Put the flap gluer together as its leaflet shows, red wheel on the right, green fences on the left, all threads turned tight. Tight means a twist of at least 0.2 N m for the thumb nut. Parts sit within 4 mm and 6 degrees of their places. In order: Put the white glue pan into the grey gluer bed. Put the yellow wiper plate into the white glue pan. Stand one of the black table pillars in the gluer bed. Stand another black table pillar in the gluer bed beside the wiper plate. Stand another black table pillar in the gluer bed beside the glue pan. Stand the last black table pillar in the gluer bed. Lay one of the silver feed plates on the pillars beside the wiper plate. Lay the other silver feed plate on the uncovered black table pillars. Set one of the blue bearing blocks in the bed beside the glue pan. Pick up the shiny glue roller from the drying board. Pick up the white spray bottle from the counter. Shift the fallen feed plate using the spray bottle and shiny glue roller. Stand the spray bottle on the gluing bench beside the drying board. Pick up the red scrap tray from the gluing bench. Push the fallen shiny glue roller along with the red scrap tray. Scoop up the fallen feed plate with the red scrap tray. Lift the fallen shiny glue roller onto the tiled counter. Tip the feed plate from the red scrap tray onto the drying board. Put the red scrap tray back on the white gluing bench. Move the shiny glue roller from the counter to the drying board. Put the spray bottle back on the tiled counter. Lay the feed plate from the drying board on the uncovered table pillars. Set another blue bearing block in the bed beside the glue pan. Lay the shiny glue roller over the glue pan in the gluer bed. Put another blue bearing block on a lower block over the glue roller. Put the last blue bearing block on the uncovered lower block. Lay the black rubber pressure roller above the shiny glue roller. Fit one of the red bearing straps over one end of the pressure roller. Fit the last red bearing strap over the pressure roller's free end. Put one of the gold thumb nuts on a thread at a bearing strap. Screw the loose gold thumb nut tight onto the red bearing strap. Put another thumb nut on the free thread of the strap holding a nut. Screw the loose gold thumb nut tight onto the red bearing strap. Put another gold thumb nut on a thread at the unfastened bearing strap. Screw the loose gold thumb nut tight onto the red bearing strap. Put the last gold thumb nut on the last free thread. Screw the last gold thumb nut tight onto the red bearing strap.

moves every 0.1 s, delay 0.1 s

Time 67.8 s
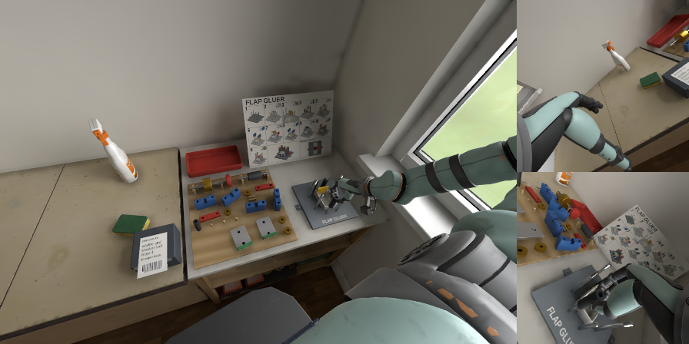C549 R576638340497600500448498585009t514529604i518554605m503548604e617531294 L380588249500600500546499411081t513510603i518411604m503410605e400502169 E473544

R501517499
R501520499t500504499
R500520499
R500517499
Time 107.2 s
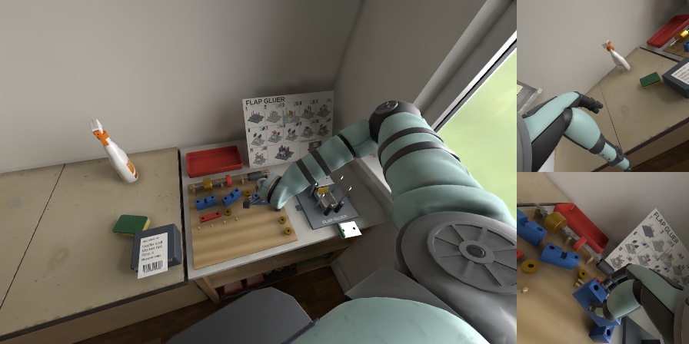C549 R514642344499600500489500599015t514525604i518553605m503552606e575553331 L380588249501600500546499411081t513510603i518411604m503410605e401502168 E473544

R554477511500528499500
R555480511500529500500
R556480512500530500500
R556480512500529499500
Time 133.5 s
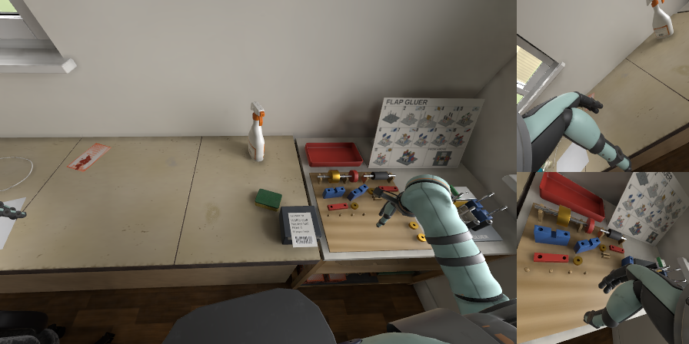C551 R599637319481596480567528569044t513511605i517567605m503567605e609608238 L390587281500600499521499402081t513510603i518411604m503410605e388501198 E488545

R483507553506522493500e469513553
R483506553506523493500e466507554
R483507553505522493500e465502555
R483507553504522492500e464494555
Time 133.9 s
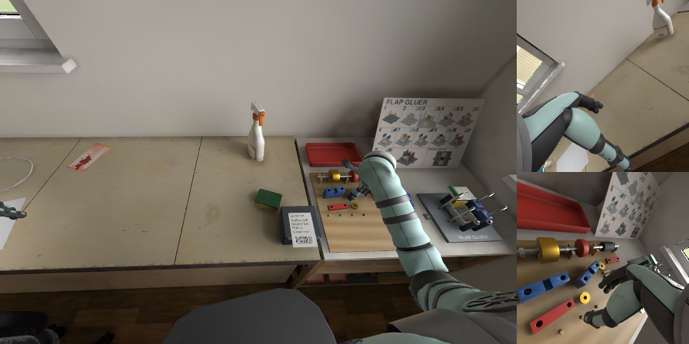C551 R592641343486599493589516543044t513511605i517567605m503568605e596613263 L390587281500600499521499402081t513510603i518411604m503410605e388501198 E488545

R483508552503522492500e463487556
R484507547503520493500e465480552
R487505540502516494500e470476545
R491502528502511495500
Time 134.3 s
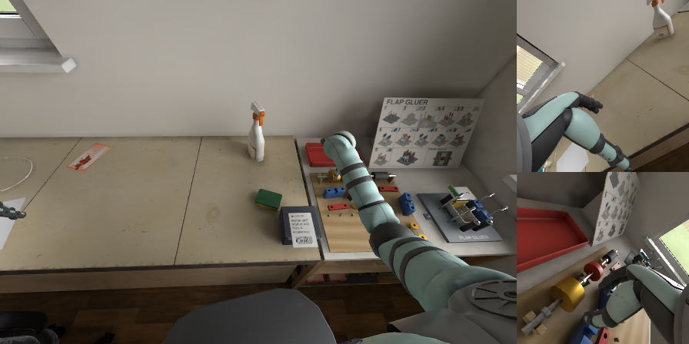C551 R585645365496600499599504513044t513511605i517567605m503568605e580608287 L390587280500600499521499402081t513510603i518411604m503410605e389501197 E488545

R495502516501507497500
R498502507501504499500
R500503502
hold
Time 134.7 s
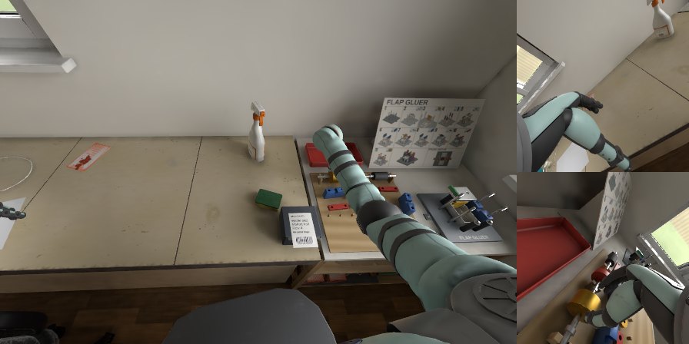C551 R584646372500600500600500503044t513511605i517567605m503568605e573601297 L390587280500600499521499402081t513510603i518411604m503410605e389501197 E488545

R500500499
hold
hold
hold
R500504498
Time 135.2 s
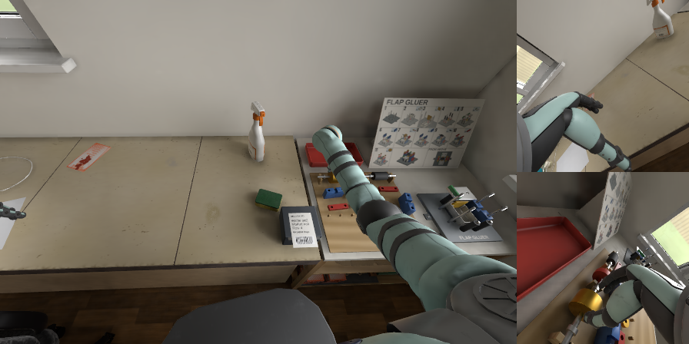C551 R583647373500600500600500503044t513511605i517567605m503568605e573601297 L390587280500600499521499402081t513510603i518411604m503410605e389501197 E488545

R500509497
R500510498
R500509499
hold
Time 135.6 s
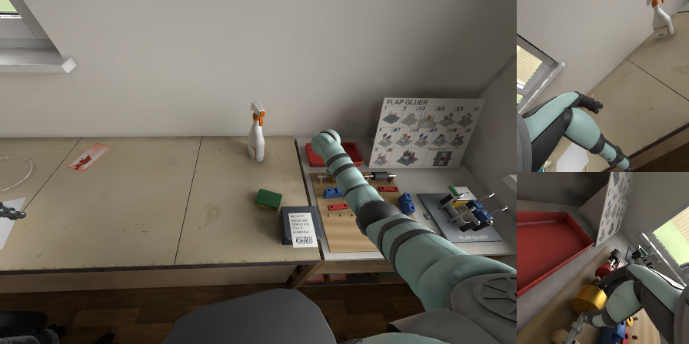C551 R583651372500600500600500503044t513511605i517567605m503568605e573601297 L390587280500600499521499402081t513510603i518411604m503410605e389501197 E488545

R501500499
Rt500504500i500497500m500498500
Rt500506500i500495500m500495500
Rt500506500
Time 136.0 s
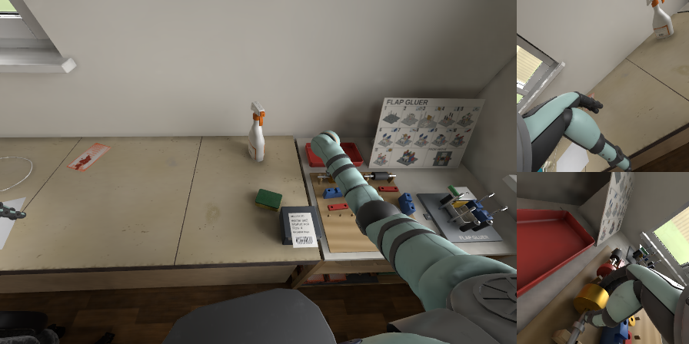C551 R583652372500600500600500503041t513512605i517566605m503567605e573601297 L390587280500600499521499402081t513510603i518411604m503410605e389501197 E488545

Rt500505500i500495500m500495500
Rt500505500i500495500m500496500
Rt500504500m500496500
Rt500505500i500496500m500496500
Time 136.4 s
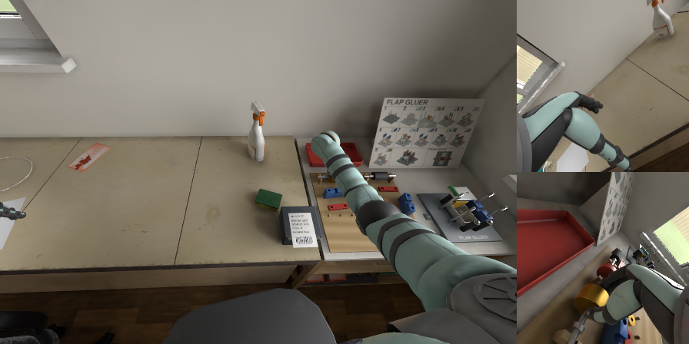C551 R583652372500600500600500503029t513518605i517560605m504561605e573601297 L390587280500600499521499402081t513510603i518411604m503410605e389501197 E488545

Rt500500499i500501500m500496500
Rt500506499i500497500m500499500
Rt501517495i500490497m500496498
Rt503528491i500483495m500493497
Rt503530489i499482494m500491497
Ri499482494m500491497
Ri499481494m500490497
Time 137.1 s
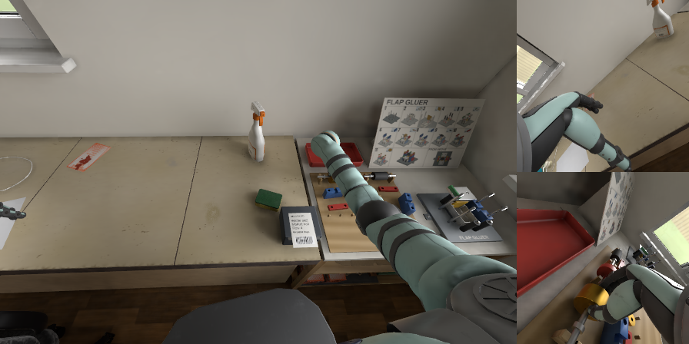C551 R583652372500600500600500503024t513521604i518558605m503559605e573601297 L390587280500600499521499402081t513510603i518411604m503410605e389501197 E488545

hold
hold
hold
R500490499 Lt500498501i500502501m500503500
R500480499 Lt500495501i500505501m500505500
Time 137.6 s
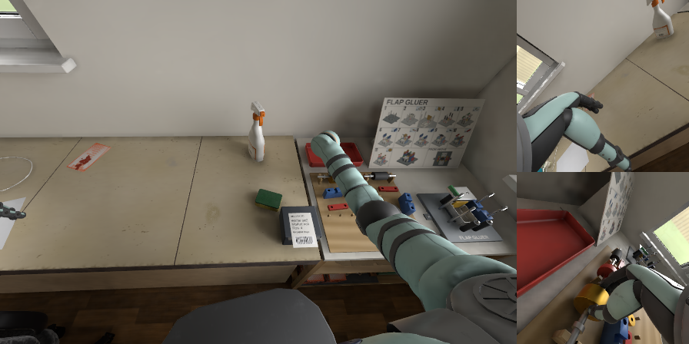C551 R583652372500600500600500503024t513521604i517558605m503558605e573601297 L390587280500600499521499402081t513510603i518411604m503410605e389501197 E488545

R501469499 Lm500505500
R500460499500499500500 Lt500495500i500506500m500505500
R498456498499498499500e498497503 Lt500495500i500505500m500505500
R493459496500495498500 Lt500496501i500502500m500501500
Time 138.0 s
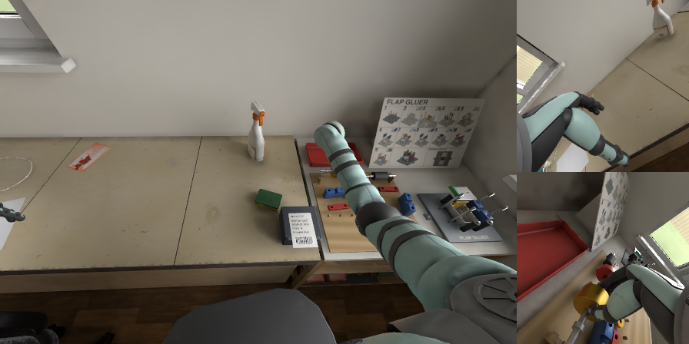C551 R583640372499600500600501504024t513522604i517558605m503559605e572602296 L390587280500600499521499402076t513505604i518417605m504416605e389501197 E488545

R479467493500486496500 Lt500484501i500509501m500506500
R466476488501476494500 Lt500496500i500502500m500501500
R460485486502472493500 Lt500489500i500508500m500504500
R458493485502470493500e512510484 Lt500507499i500496499m500499500
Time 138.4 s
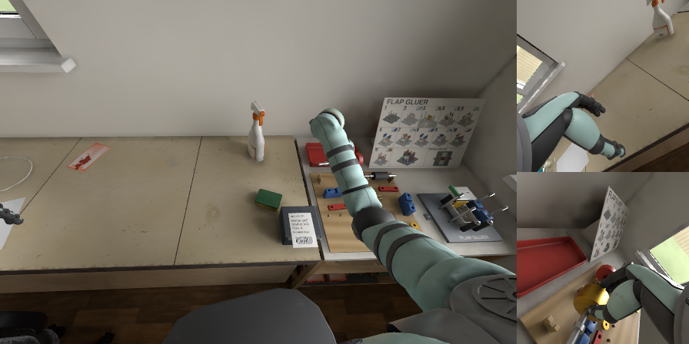C551 R575626369504600502597495525024t513522604i517558605m503559605e571605293 L390587280500600499521499402059t513494605i518424606m504421605e389501197 E488545

R458497485503470493500e519506486
R458500484504470494500e521503489 Li500495500m500499500
R459501484504469495500
R459502484505469496500 L501499500501501500500
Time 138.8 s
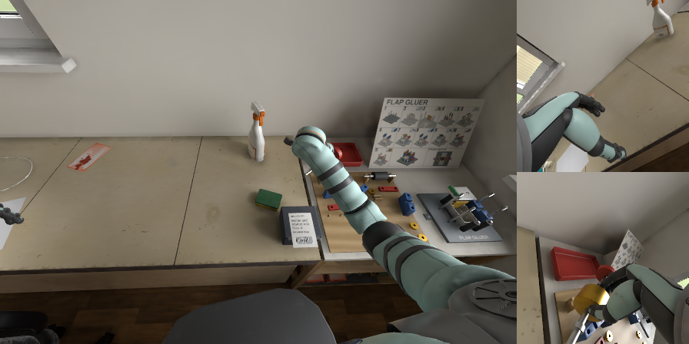C551 R556625363513599511575483564024t513522604i517558605m503559605e578608287 L390587280500600499521499402066t513500605i518421605m504420605e389501197 E488545

R458502484506469496500 L505502504503505501500
R459501484506470497500e522487503 L509505508505511501500
R460501484506470498500e521484506 L512508512508516501500
R460501484506469499500e519484507 L515510515510518500500
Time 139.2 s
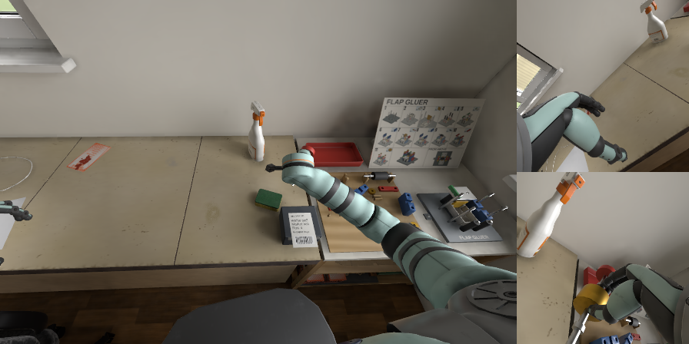C551 R538626357511596525537473589024t513522604i517558605m503559605e587605286 L392589283500600503512503401068t513501604i518420606m504420605e386504198 E488545

R460501484507469500500e516483509 L516511517510519499500
R460500484507469500500e513483510 L515511517510520499500
R462501484507470501500e510483510 L515510516510520499500
R464501485507471502500 L515510515509519498500
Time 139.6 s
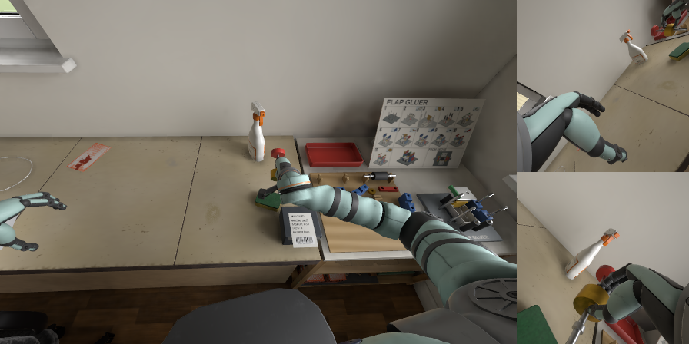C551 R519627351498593537493463593024t513522604i517558605m503559605e594599290 L398594291504598518483518403068t513501604i518420606m504420605e378513202 E488545

R470500488505475502500 L512508513508515498500
R477500491504480502500 L509506511506512498500
R480499492504483503500 L509504509505511497500
R481499492503484503500 L508504507505510497500
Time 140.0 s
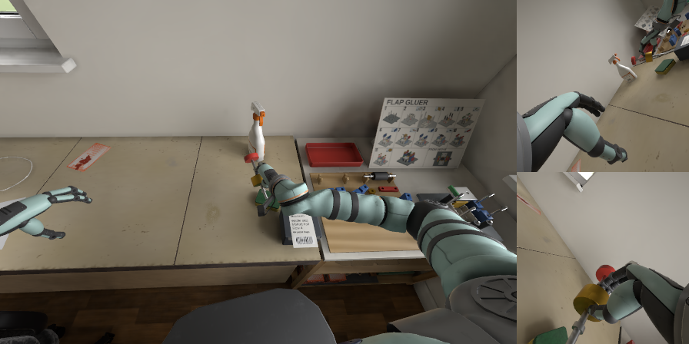C551 R505628346482590541462455581024t513522604i517558605m503559605e595594293 L404598298512595528461530413068t513501604i518420606m504420605e374520209 E488545

R482499493503485502500e499491509 L506503506505509498500
R484499493503486502500e498491508 L506504506504508498500
R485499494502487503500t502528489m501489496e498494506 L507505506503508498500
R485499494502487503500e496495506 L507504506504509498500
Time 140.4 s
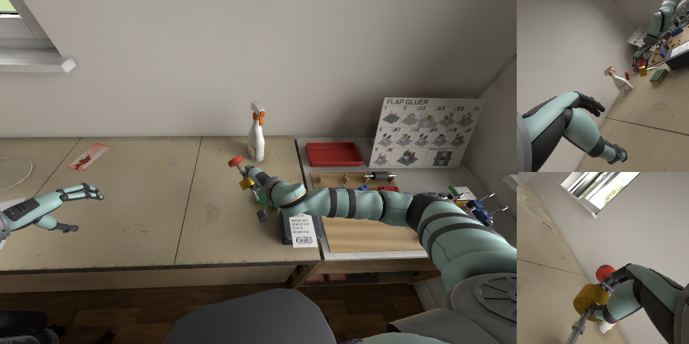C551 R496629343470587539446451568024t513522604i517558605m503559605e595591296 L407601302520593532451537421068t513501604i518420606m504420605e370532209 E488545

R480499493503483503500 L509505509505511497500
R471499490504476505500 L512508513506515496500
R464500488504472506500 L514511516507518494500
R462500487504470507500 L514511518507520493500
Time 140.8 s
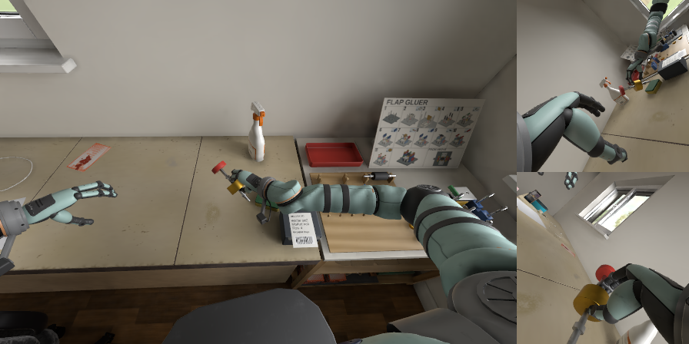C551 R486629340456584532433445550024t512522604i517558605m504559605e591589300 L411604307531589533440545434068t513501604i518420606m504420605e367547213 E488545

R462500487503469507500 L514511519506520492500
R462501488502469507500 L515511519506519492500
R462503488501470508500 L515511518505519492500
R463505489500471508500 L515511518504520491500
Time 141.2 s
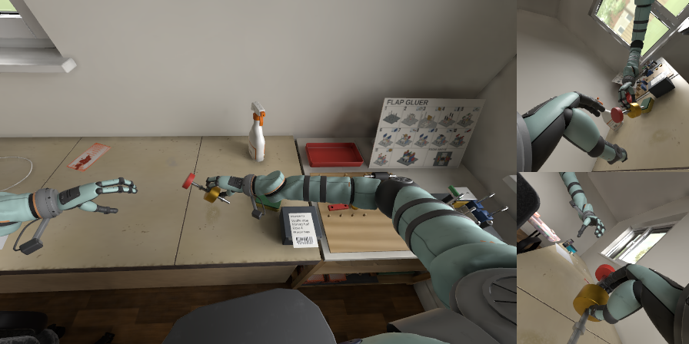C551 R468631334437577511424437513024t512522604i517558605m504559605e579589305 L418610315551581529430559459068t513501604i518420606m504420605e370567226 E488545

R469507490499476506500 L515509517503518492500
R480508493499485504500 L512507514502515493500
R491506495500492502500 L509504509502510495500
R499502497500497501500 L506500503501504498500
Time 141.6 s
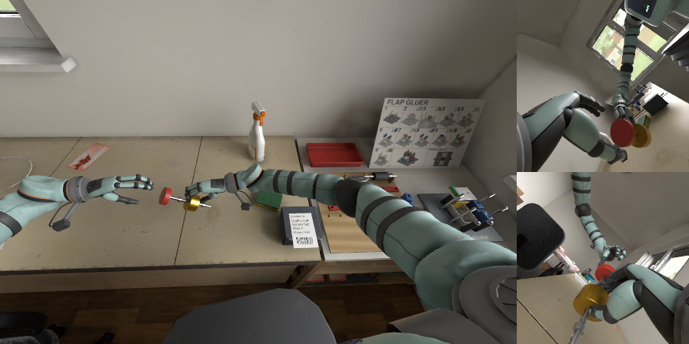C551 R454635329431571487430430487024t512522604i517558605m504559605e558591306 L424615322567572517430569482068t513501604i518420606m504420605e378578244 E488545

hold
L501498498500500501500
hold
R501497499
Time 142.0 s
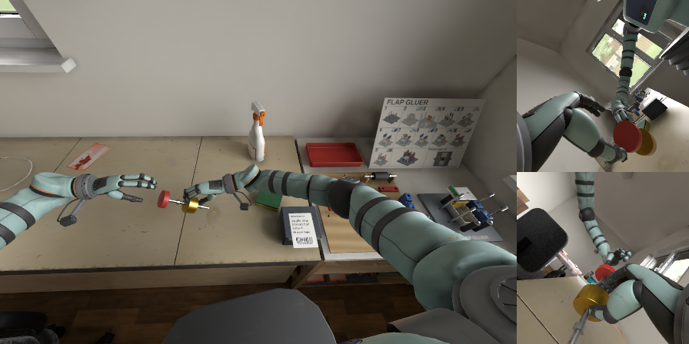C551 R453636329431571485431430485024t512522604i517558605m504559605e555592306 L425615323569571515431571486068t513501604i518420606m504420605e379579247 E488545

L501498499
hold
hold
hold
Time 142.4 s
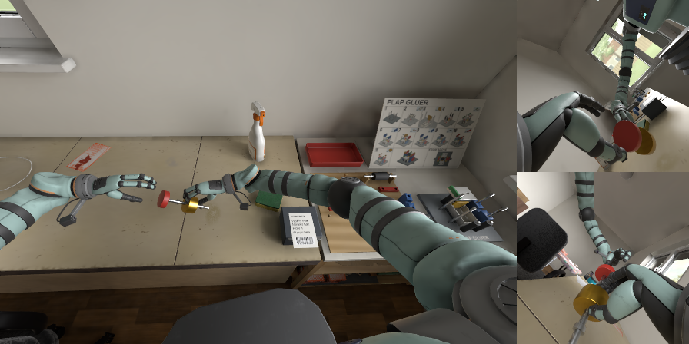C551 R453636329431571485430430485024t512522604i517558605m504559605e555592306 L425615323569571515431571485068t513501604i518420606m504420605e379579247 E488545

L502497498
R502497499
hold
Rt504528489i500481493m500489495
hold
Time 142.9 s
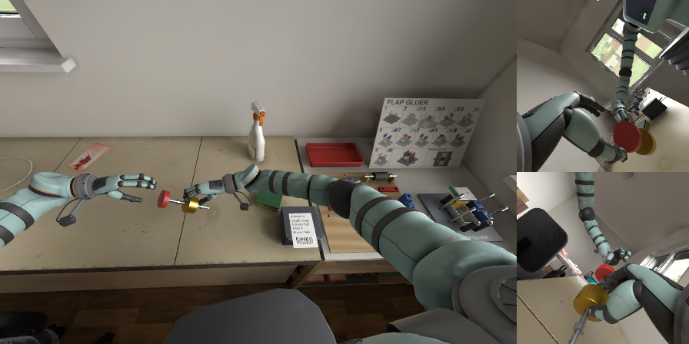C551 R453636329431571485430430485024t512522604i517558605m504559605e555592306 L425615323569571515431571485068t513501604i518420606m504420605e379579247 E488545

L503499499
L505503499500500499500
L508508499501500498500
L510512499502499497500
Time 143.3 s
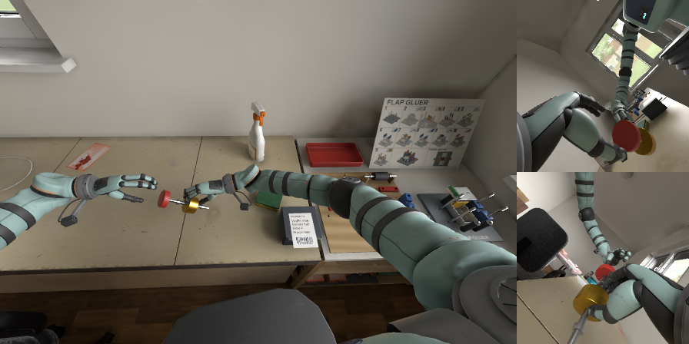C551 R453636329431571485430430485024t513521604i518557605m503558605e555592306 L426616323570570514431571485068t513501604i518420606m504420605e380580247 E488545

R501497499500500501500 L511513499501499497500
L511511500501500498500
L511509501501500498500
R502497499 L510507501
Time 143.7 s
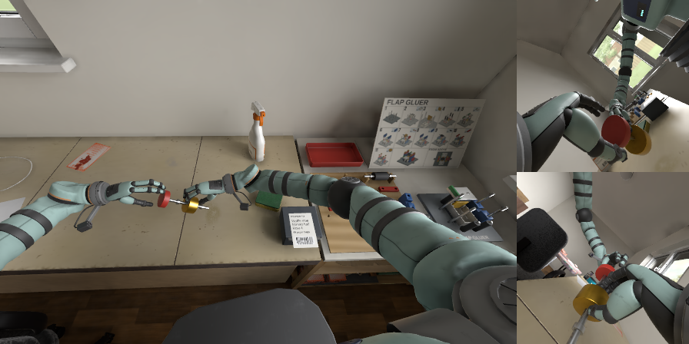C551 R453636329431571485431429485024t513521604i518557605m503558605e555592306 L431622324572567516434574486068t513501604i518420606m504420605e383585248 E488545

L509505500
L506502500
hold
L501498499
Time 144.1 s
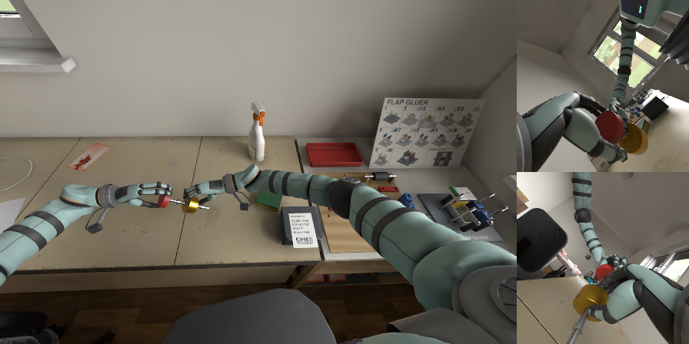C551 R453636329431571485431429485024t513521604i518557605m503558605e555592306 L434625324573566517435575487068t513501604i518420606m504420605e385587249 E488545

Lt500497500i500501500m500502500
Lt500495500i500504500m500505500
Lt500495500
Lt500495500i500504500m500505500
Lt500495500i500504500m500505500
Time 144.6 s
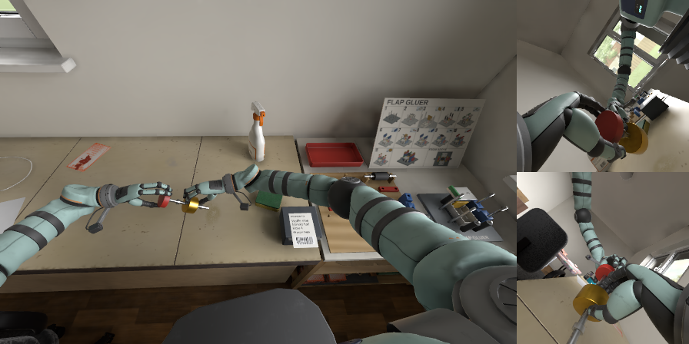C551 R453636329431571485431429485024t513521604i518557605m503558605e555592306 L434625324573566517435575487061t513497604i518423606m504424605e385587249 E488545

Lt500495500i500504500m500505500
Lt500495500i500504500m500505500
Lt500495500i500504500m500505500
Lt499496500i500504500m500505500
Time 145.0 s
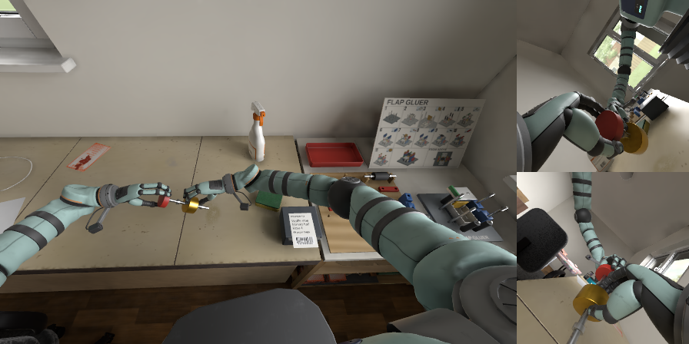C551 R453636329431571485431429485024t513521604i518557605m503558605e555592306 L434625324573566517435575487050t513492604i518428605m504429605e385587249 E488545

Lt499501500i500504500m500499500
Lt500495500i500503500m500502500
Lt501480497i500511499m500506499
Lt503466491i500519496m500512497
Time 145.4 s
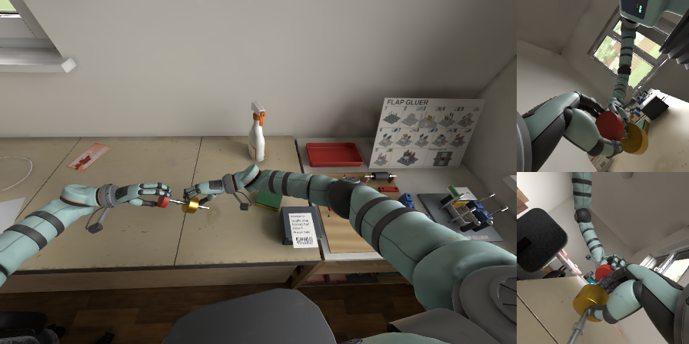C551 R453636329431571485431429485024t513521604i518557605m503558605e555592306 L434625324573566517435575487048t513491605i518431606m504430605e385587249 E488545

Lt503463489i499523495m500513497
Lt503463488i499525494m500515496
hold
Lm501515496
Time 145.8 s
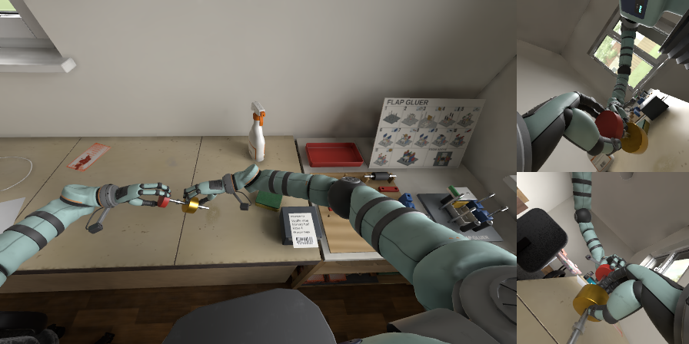C551 R453636329431571485431429485024t513521604i518557605m503558605e555592306 L434625324573566517435575487044t513488605i518431605m503432605e385587249 E488545

Lt504464488
Lt503470491i499521496m501513497
R501498499t503523492i499485495m501492497 Lt502474494i499518497m501511498
Rt501509498i499494499m500497499
Rt500499500i500501500m500501500
Rt500499500
Rt500499500i500502500m500502500
Rt500499500i500503500m500503500
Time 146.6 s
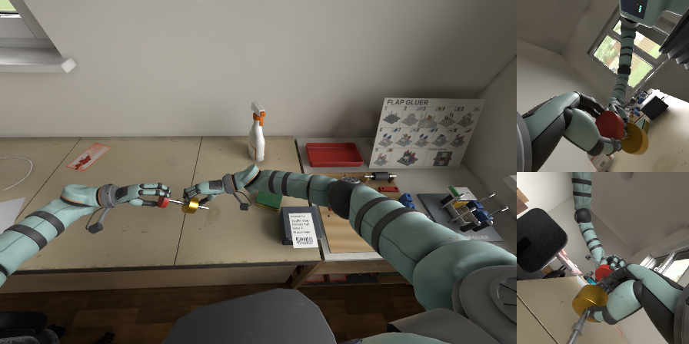C551 R453636329431571485431429485028t513518605i518559605m504559605e555592306 L434625324573566517435575487044t513489605i518432605m503432605e385587249 E488545

Rt500496500i500505500m500505500 L501497499500500500500
Rt500490499i500509500m500510500 Lt503470493
Rm500507500 Lt503466490i499520496m500512497
Rt500495500 Lt503467491i499519496
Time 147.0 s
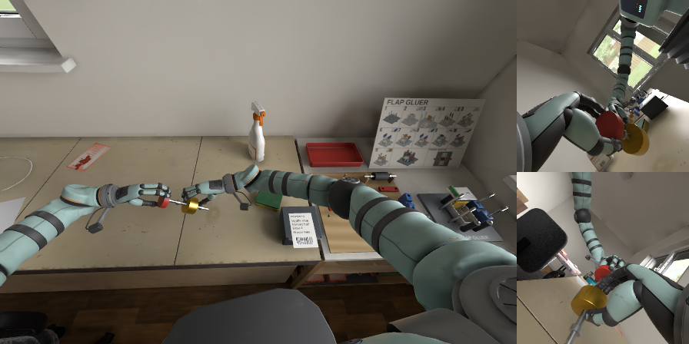C551 R453636329431571485431429485041t513512604i518565605m503566605e555592306 L434625324573567516435574486044t513489605i518432605m504433605e385587249 E488545

Lt502472493i499516497m500510497
Rt500501500
hold
Rt500501500 Lt503470493i499517497
Lt503466490i499520496m501511497
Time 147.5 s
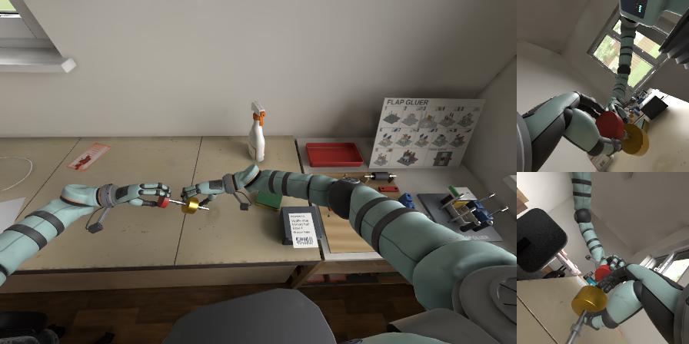C551 R453636329431571485431429485047t513509604i518568605m503569605e555592306 L434625324573567516435574486044t513489605i518432605m503433605e385587249 E488545

Lt503463489i499522495m501513497
Lt503462488i499523495
R502497499 Lt503465489i499521495m501512497
R506493500 Lt502472493i499516497m501509498
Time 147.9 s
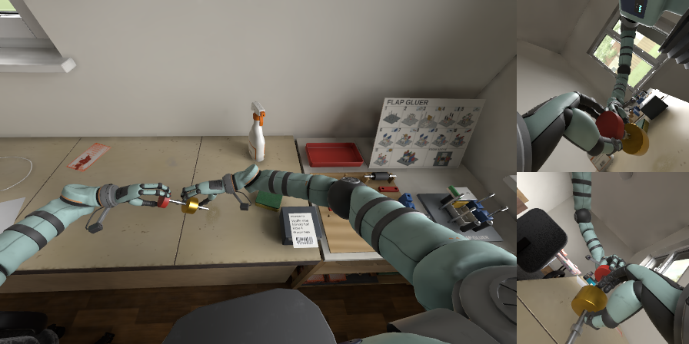C551 R453636329431571485431429485046t513510604i518568605m503569605e555592306 L434625324573567516435574486044t514489605i518433605m503433605e385587249 E488545

R510489501
R513486501
R516484502
R517482502500500500500
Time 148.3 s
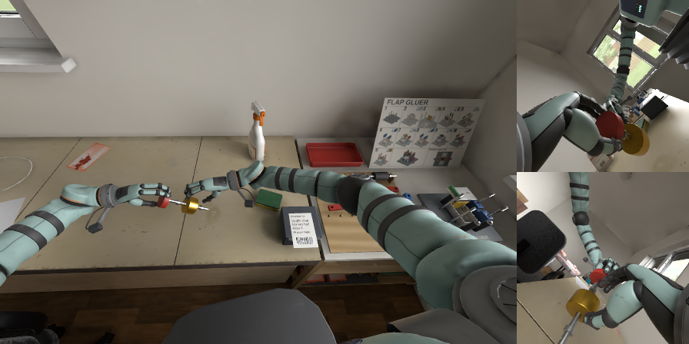C551 R457631330431571485431429485046t513510604i518568605m503569605e560590307 L434625324573567516435574486044t514490604i518433605m503433605e385587249 E488545

R518481503 L501497498500500500500
R523478506503500497500 L501491496499500504500
R528475509505499494500t500498500i499502500m500502500 L500484494498500508500
R531475511507499491500t500495500i499505500m500505500 L499479492498500511500
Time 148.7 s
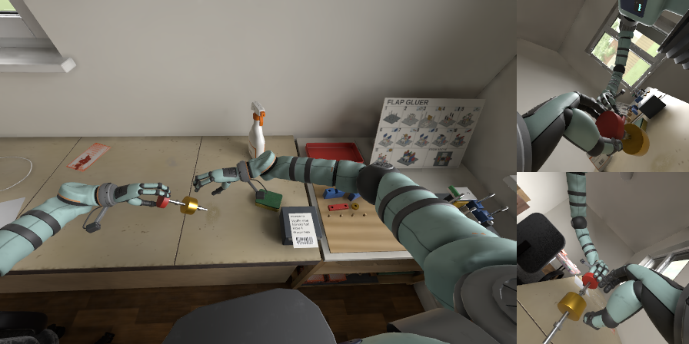C551 R466623332433574488428432484046t513510604i518569605m503569605e570584310 L434623323569570516431571485044t514490604i518433605m503433605e383586248 E488545

R532475513509500489500i500505500 L498475491498500513500t501470493i499517497m501510498
R532475515511500488500 L498473491497500513500t502466491i499519496m501511497
R532476515511499488500 L499474491497500513500t502463488i499522495m501513496
R532476515511499488500e516461502 L499474491497500514500t503462487i499523494
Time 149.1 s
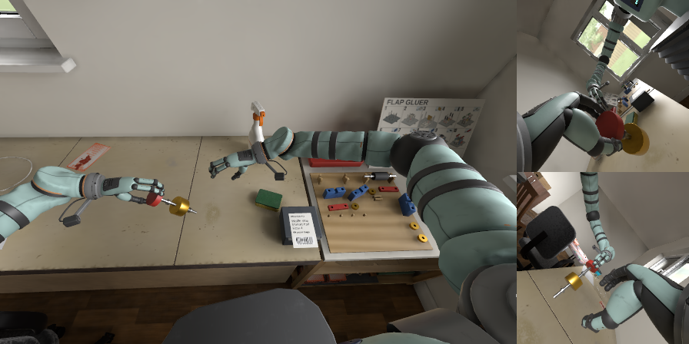C551 R481613339447585499418449475055t512505604i518573605m503573605e581566314 L432614320554584512418555482044t513489604i518433605m504433606e376574244 E488545

R532476515511499488500 L499475491497500514500
R532476515511500489500 L499475492496500513500i499523495
R532476514512500489500 L499475492496501513500
R532477514512500489500 L499475491497501514500
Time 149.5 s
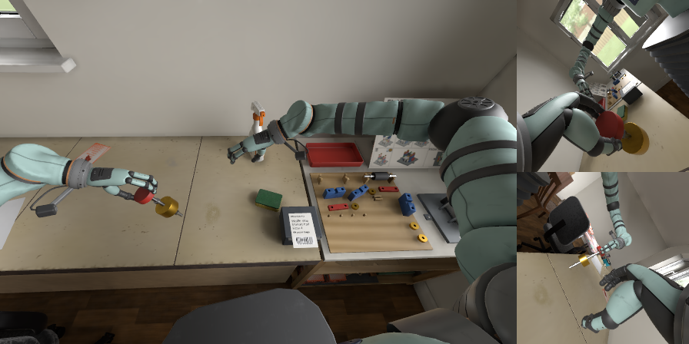C551 R495603347462592515411469467056t512505604i518574605m503573605e589548314 L430605317534594508408535480044t513489604i518432605m504433605e372560243 E488545

R532477514512500489500 L499475491497500514500
R532477514512500489500 L500475491497500514500
R530479513511500489500 L500476491497500514500
R523483510509500492500 L500478493497500512500
